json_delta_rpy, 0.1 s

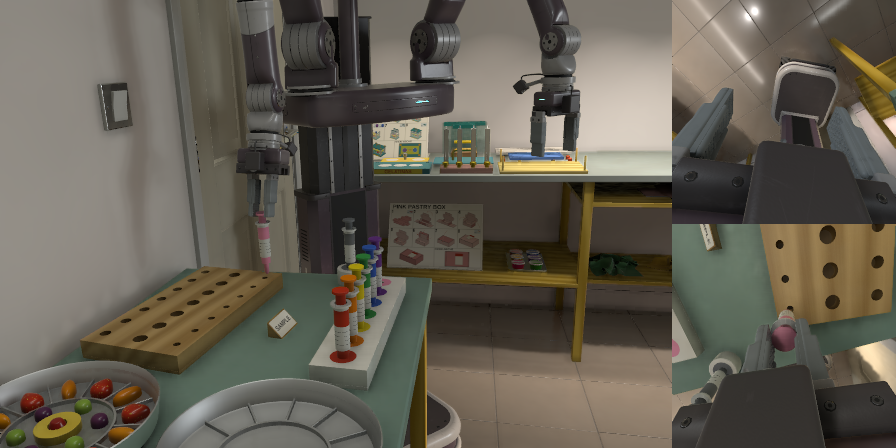R 230 -411 176, 15 -19 -97, -79 -62 0, 23. L 436 203 252, 0 0 -100, 0 -100 0, 94. Base. Camera 1252 -848 450, -83 49 -27, 52 85 -5

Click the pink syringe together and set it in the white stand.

{"right": {"position": {"x": 12.2, "y": 12.0, "z": 3.2}, "rotation": {"roll": 0.0, "pitch": 0.0, "yaw": 3.6}, "grip": 0.17}}
